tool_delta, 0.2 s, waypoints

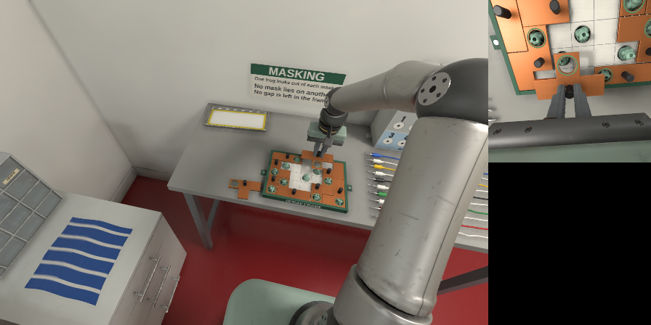R 262 633 536, 0 100 0, -98 0 22, 12. Camera 704, 0 79 61, 100 0 0

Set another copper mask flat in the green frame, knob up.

R503491509500500500488
